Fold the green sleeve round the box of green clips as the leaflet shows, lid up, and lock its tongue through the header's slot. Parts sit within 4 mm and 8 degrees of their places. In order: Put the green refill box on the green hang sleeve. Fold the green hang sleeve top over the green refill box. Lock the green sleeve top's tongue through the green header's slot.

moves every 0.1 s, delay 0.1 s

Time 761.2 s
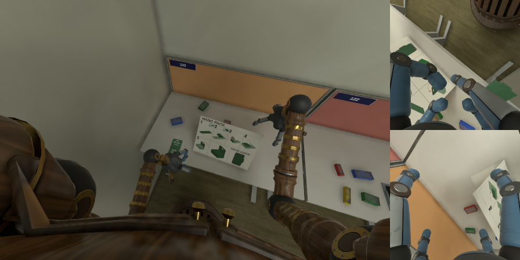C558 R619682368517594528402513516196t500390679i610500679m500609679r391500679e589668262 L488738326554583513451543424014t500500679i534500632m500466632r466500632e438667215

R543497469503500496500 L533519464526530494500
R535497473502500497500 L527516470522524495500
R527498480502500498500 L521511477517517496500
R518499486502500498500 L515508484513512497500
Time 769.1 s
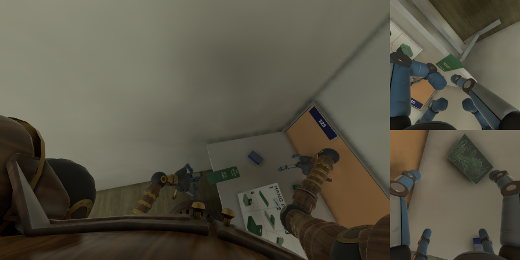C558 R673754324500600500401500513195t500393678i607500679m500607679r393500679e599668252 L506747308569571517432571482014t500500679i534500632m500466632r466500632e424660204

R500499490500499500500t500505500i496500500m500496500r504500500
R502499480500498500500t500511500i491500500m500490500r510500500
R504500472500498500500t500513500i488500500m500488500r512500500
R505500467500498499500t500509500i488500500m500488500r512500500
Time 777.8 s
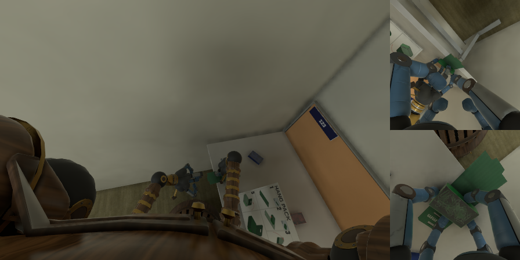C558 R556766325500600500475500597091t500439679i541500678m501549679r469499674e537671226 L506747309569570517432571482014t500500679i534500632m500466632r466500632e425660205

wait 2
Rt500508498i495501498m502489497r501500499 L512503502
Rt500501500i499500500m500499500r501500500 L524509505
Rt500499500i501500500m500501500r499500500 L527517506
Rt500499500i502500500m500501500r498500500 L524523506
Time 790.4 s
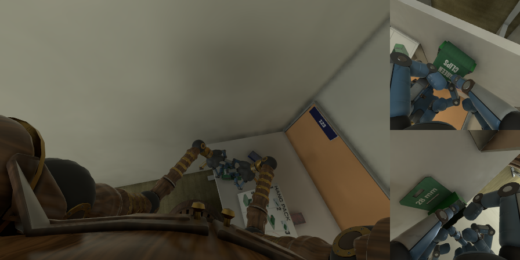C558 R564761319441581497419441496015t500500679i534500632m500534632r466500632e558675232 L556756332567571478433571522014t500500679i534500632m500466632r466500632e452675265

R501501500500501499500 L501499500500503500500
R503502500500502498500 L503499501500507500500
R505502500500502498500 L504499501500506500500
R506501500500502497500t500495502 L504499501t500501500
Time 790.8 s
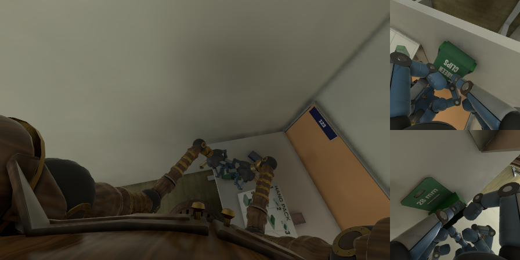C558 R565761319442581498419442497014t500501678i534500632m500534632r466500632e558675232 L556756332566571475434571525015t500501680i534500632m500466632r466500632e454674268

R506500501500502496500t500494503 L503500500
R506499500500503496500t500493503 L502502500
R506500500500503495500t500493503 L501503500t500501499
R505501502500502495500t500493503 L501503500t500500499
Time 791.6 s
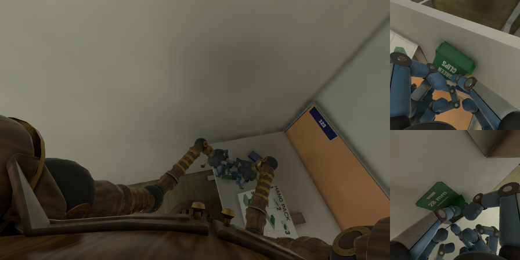C558 R570763321450587501413450503009t500506674i534500632m500534632r466500632e556675232 L558758333566570473435571527014t500500678i534500632m500466632r466500632e456674271

R498512501500500497500t500487508 L499503500
R496511500t500483511 L499503500t500501501
R495510500
R495510499 L499502500t500503502
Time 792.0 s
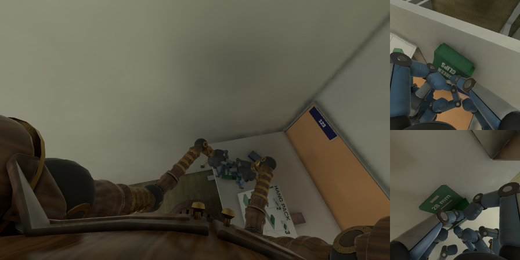C558 R570765322452588502412452503000t500515668i534500632m500534632r466500632e556675233 L558759333566570473435571527012t500497677i534500632m500466632r466500632e456674272

R495509499t500475516 Lt500505503
Rt500472517 Lt500507504
Rt500469519
Rt500467519 Lt500508505
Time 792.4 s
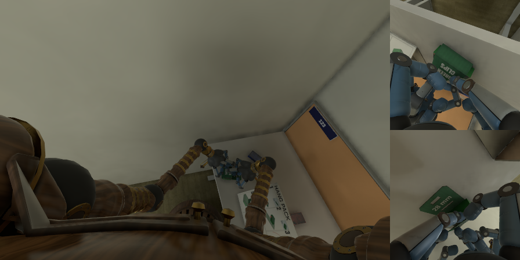C558 R570766322452588502412452503000t500518666i534500632m500534632r466500632e556675233 L558760333566570473435571527010t500496676i534500632m500466632r466500632e456674272

Rt500464520 Lt500509505
R494505498500502499500t500461521 L499500499500501501500
R494500498500504499500t500459522 L500500500500502501500t500508504
R495497498499503498500t500458521 L500499500500502500500t500509505
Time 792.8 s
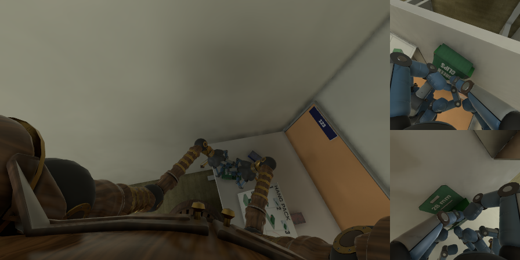C558 R570765322452587503413452504000t500515668i534500632m500534632r466500632e556675233 L558760333566571473435571527011t500497677i534500632m500466632r466500632e456674272

R495495499t500456519 L500498499t500511505
R496495499t500457517 L500498499t500510505
R498496499 L501499499t500510505
R500499499t500464512 Lt500510505
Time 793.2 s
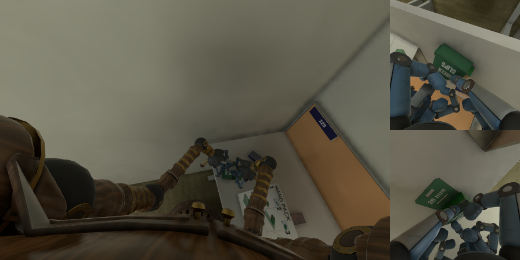C558 R569761322452588504412452507015t500500679i534500632m500534632r466500632e554674230 L558758333565570472436571528013t500499678i534500632m500466632r466500632e457673272

R501501499t500469510
Rt500499500 Lt500507503
Rt500522494 Lt500502501
Rt500525492 Lt500501500
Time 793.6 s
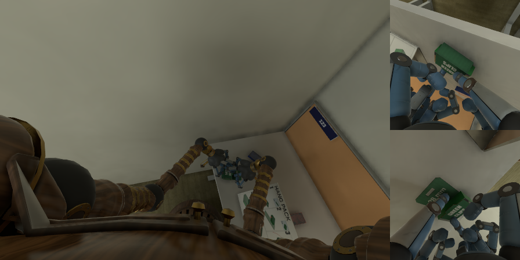C559 R568760321453588503412453507048t500467690i534500632m500534632r466500632e553674230 L558759333565570472435571528021t500507682i534500632m500466632r466500632e456673272

Rt500518493 Lt500497498
Rt500512494 Lt500499499
Rt500509495 Lt500499499
Rt500508496
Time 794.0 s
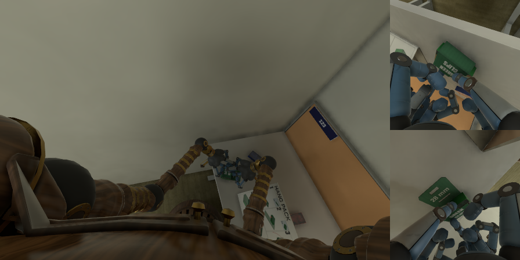C558 R568760321453588503412453507022t500493682i534500632m500534632r466500632e553674230 L558758333565571472435571528018t500504680i534500632m500466632r466500632e456674272

Lt500501500
R498499500t500506497 Lt500500501
Lt500500501
Lt500500501
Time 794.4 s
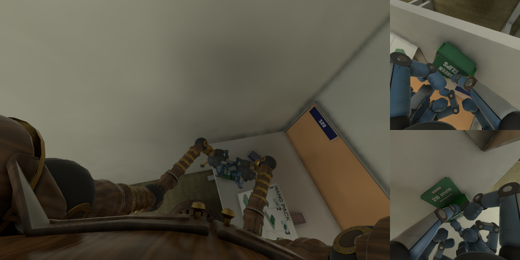C559 R568760321453588503412453507014t500501678i534500632m500534632r466500632e552674229 L558758333565571472435571528015t500501678i534500632m500466632r466500632e456673272

R499500499 Lt500502501
Rt500502499
R500500499 Lt500503501
R502503498500500499500t500501500 Lt500503502
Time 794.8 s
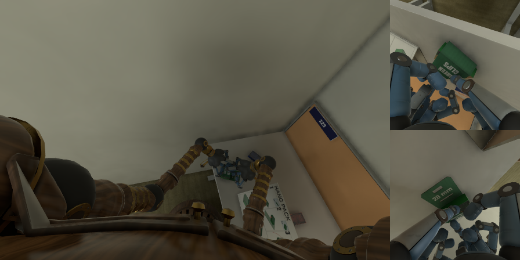C559 R568760321453588503412453507013t500502677i534500632m500534632r466500632e552674229 L558758333565571472435571528013t500499678i534500632m500466632r466500632e456673272

R506505498500499498500t500501500 L500501499500499500500t500504502
R513503499500496496500t500499500 L499502500
R521499501500494494500t500498501 L499503500500498500500
R526496504500494493500t500497501 L499502500500497500500
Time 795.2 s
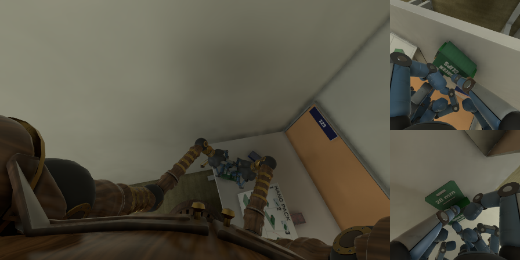C558 R571762321456590502410456504012t500503677i534500632m500534632r466500632e554674230 L558759333565570472435571528015t500501679i534500632m500466632r466500632e456674272

R528494505500496494500t500498501 L498501498500496500500t500501500
R526495504500498496500 L497500496500495500500
R523496504500500497500 L496500492500493500500t500500501
R515497502500502498500 L495500485501491500500t500500501
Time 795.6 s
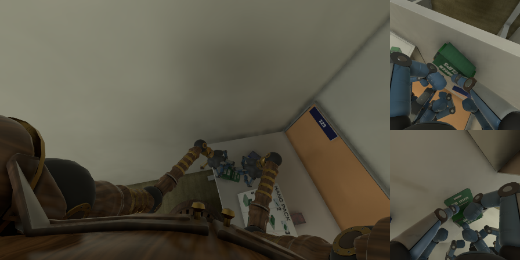C559 R583760323463593500407463499015t500500679i534500632m500534632r466500632e559675234 L557760332567571476433571523015t500501679i534500632m500466632r466500632e454674268

R507499502500504498500 L493500478501489500500
R499500502500504499500 L493499475500488500500t500502501
R494501502500504501500 L493499476500488499500
R489503503500506502500 L494500481500489499500
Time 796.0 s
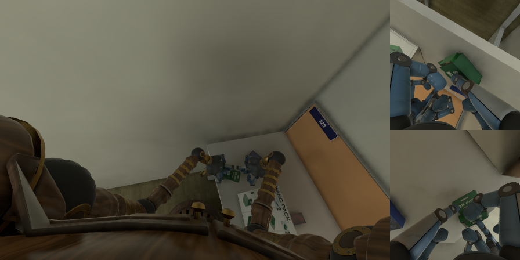C559 R588760324465594501406465503015t500500679i534500632m500534632r466500632e561675235 L555760325569571487430570513014t500500679i534500632m500466632r466500632e447675255

R485504504500507503500 L496500487500490499500t500502501
R481506504501507504500 L498500492500493500500
R478507504501507504500 L499500496500497500500t500502500
R478507502501506504500 L499500498
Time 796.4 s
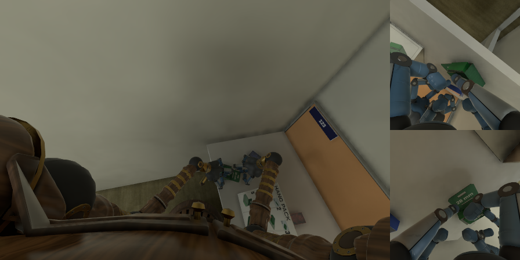C558 R582762327461592505409461512015t500500679i534500632m500534632r466500632e560675234 L554760319570571497429570502016t500501680i534500632m500466632r466500632e442674245

R481505501501504504500 Lt500500499
R489502499 Lt500499499
R496500499
R499499499501500500500 Lt500499499
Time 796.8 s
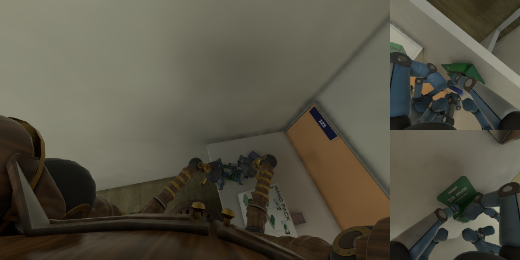C558 R574764327457590508412456517015t500500679i534500632m500534632r466500632e557675233 L554760319571571497429571502015t500501678i534500632m500466632r466500632e442674244

Lt500499499
Lt500499500
hold
Lt500499500
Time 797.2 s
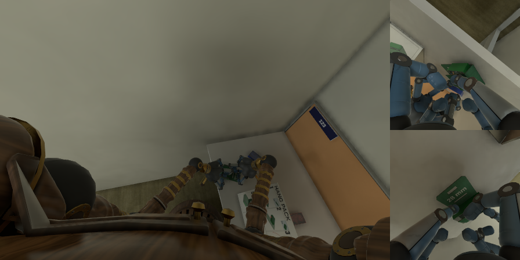C558 R574764327457590508412456517015t500500679i534500632m500534632r466500632e557675232 L554760319571571497429571502013t500499677i534500632m500466632r466500632e442674244

R497502500 Lt500501501
R493506500500501500500 L500499499
R492507500 Lt500503502
R494506501
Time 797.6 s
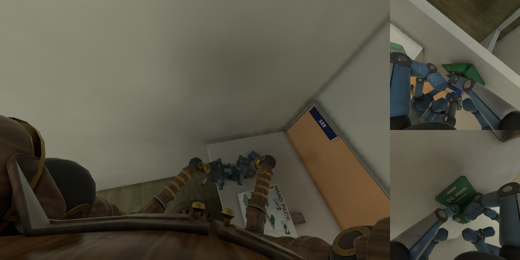C558 R572766328457590508412456517015t500500679i534500632m500534632r466500632e557675232 L554760319571571497429571502013t500498678i534500632m500466632r466500632e442674244

R495505501
R496504500 Lt500502501
R495503500
R494502500t500496503
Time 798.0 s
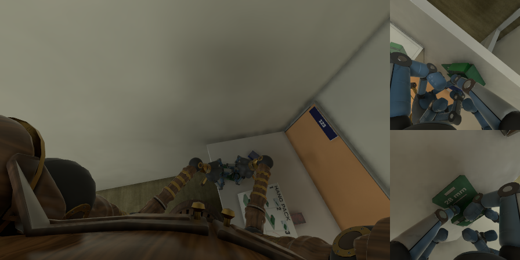C558 R571768328457590509412456518012t500503677i534500632m500534632r466500632e557675233 L554760319571571497429571502014t500500679i534500632m500466632r466500632e442674244

R493501500t500494503
R493501500t500494503 L499500499
R493501500t500495502 L499501500
R494501499t500492504 L499501500
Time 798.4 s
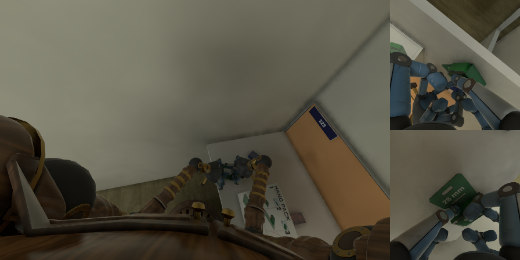C558 R569768329457590509412456518011t500504677i534500632m500534632r466500632e557675232 L554760319571571497429571502015t500501679i534500632m500466632r466500632e442674245

L499502500
R497500498 L499505499
Rt500492504 L499506499
Rt500493504 L499505499
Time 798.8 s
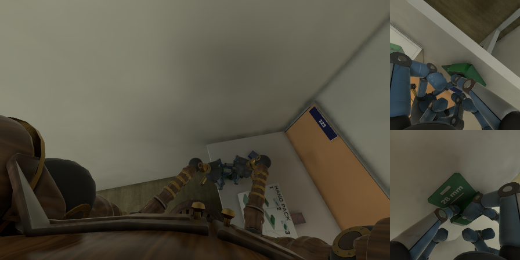C558 R568768329457590509412456518013t500502677i534500632m500534632r466500632e556675232 L554761319571571497429571502013t500499678i534500632m500466632r466500632e442674245

R498501499
Lt500507504
Rt500492504 L500502499t500508505
Lt500509505
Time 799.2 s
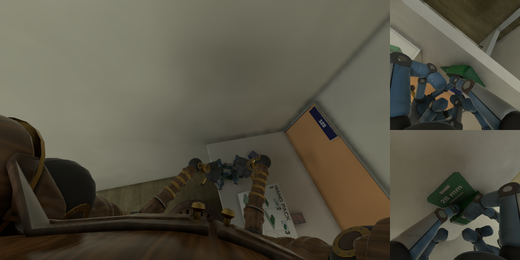C558 R568767329457590509412456518014t500501678i534500632m500534632r466500632e556675232 L553762319571571498429571502010t500495676i534500632m500466632r466500632e443674245

Rt500492505 Lt500509505
R499503498500499500500 L499499499500499500500t500508504
R500506498500498500500 L499495498500498500500t500509505
R500508499500498500500t500490505 L499494498500497500500t500509505
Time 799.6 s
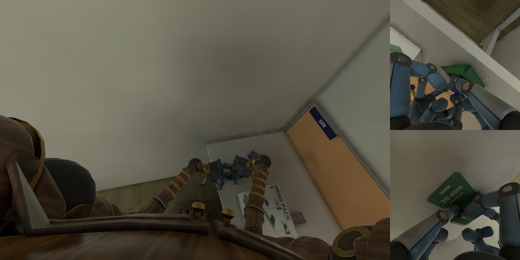C558 R568768329457590509412456517012t500503677i534500632m500534632r466500632e556675232 L553761319571570498430571502012t500497678i534500632m500466632r466500632e442674245

R500509499500497500500t500490505 L499494497500497500500t500509504
R498508499t500489506 L499496497500497500500t500507503
L499499498500497500500t500506503
R495506500t500485508 L499500499500497500500t500503501
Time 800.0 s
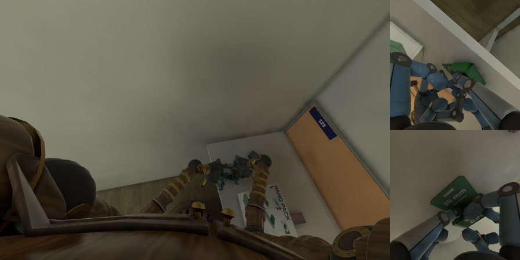C558 R569769329456589508412455514007t500508674i534500632m500534632r466500632e558675234 L553759319571571502429571498019t500505681i534500632m500466632r466500632e441674242

R493505499t500482509 L498500499t500502501
R493505499 L498501499500498500500t500502500
R493505498t500481510 L499501499500498500500t500499499
R493505498t500479510 Lt500499499
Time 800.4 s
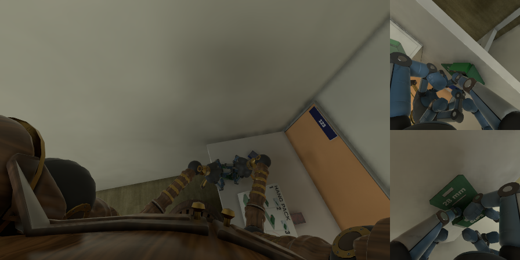C558 R568769330456590508412455514007t500508674i534500632m500534632r466500632e558675234 L553760319571571504430571496018t500504680i534500632m500466632r466500632e440674241

Rt500479510 L499501499t500501501
Rt500478510 Lt500501501
Rt500477511 Lt500500501
Rt500475512 Lt500499500
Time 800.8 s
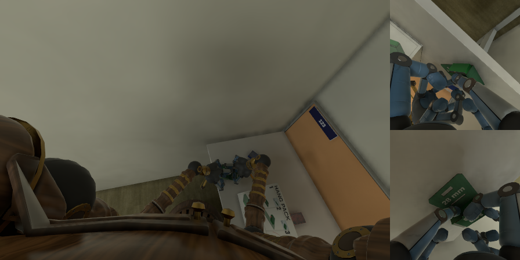C558 R567769330456590508412455514010t500505675i534500632m500534632r466500632e558675234 L552760319571571504430571496017t500502680i534500632m500466632r466500632e440674241

Rt500475512
R495507498t500475512 Lt500501500
Rt500474512
hold
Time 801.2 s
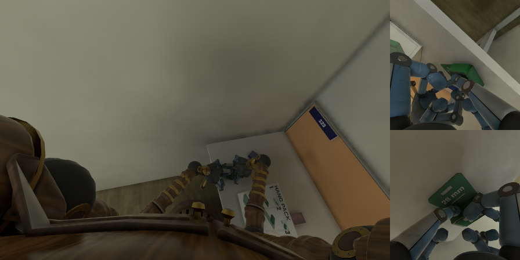C558 R567768330456589508412455514011t500504676i534500632m500534632r466500632e558675234 L552760319571571504429571496015t500501679i534500632m500466632r466500632e440674241

R495507498499500499500t500474512 L500500499500497500500t500500499
R495508498499500497500 L500500498500492500500
R495508498499499496500 L499499497500488500500t500499499
R495507498499499495500t500474512 L498499496500486500500t500499500
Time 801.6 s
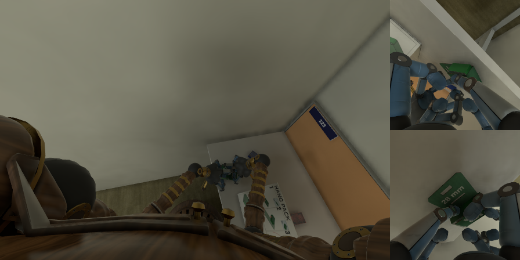C558 R567768330458590507411457514012t500503676i534500632m500534632r466500632e558675233 L552760319570571510430571490014t500500678i534500632m500466632r466500632e440673239

R495508498499499493500 L498500496501486500500t500499500
R495508499498499492500t500474512 L499500496501487500500
R495508499498499491500 L500500497500488500500t500501501
R495508498498499491500 L500500498500491500500t500502501
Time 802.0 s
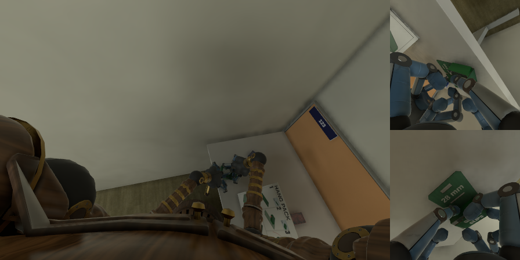C558 R567768330467594505407466514012t500503676i534500632m500534632r466500632e557675233 L552760318566571524433570476013t500498678i534500632m500466632r466500632e439672232

R495509499499498491500t500476511e493499498 L500500499501494500500t500502501
R496509499499499493500t500476511e494499499 Lt500502501
R497509498499499495500 L500500500500499500500
Rt500477511
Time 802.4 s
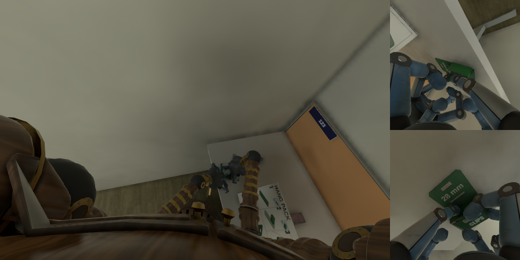C558 R567768330477597503404477513012t500503676i534500632m500534632r466500632e554675232 L552760318564571529435571471014t500500678i534500632m500466632r466500632e440671228

Rt500478511 L500500500t500502501
hold
Rt500476511
Rt500475511
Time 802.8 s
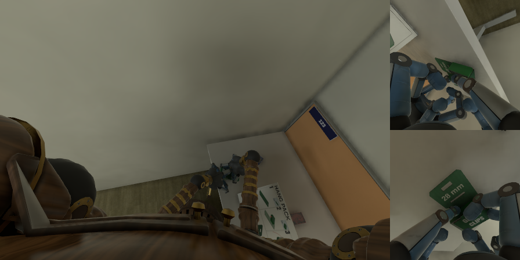C558 R567768330478597503403478512011t500504676i534500632m500534632r466500632e554675231 L552760318564571529435571471015t500500679i534500632m500466632r466500632e440671228

Rt500474511 Lt500501501
hold
L501500501
Rt500478511
Rt500479511 L500500500
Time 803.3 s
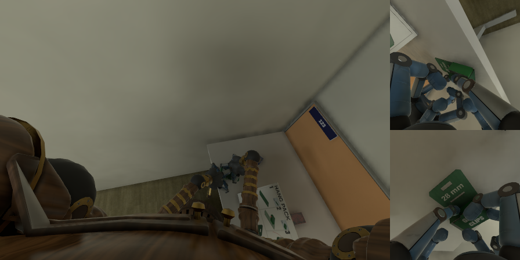C558 R567768330478597503403478512012t500503676i534500632m500534632r466500632e554675231 L552760318564571529435571471015t500501679i534500632m500466632r466500632e440671228

hold
Rt500475511
Rt500475511 L500501500
L500503500
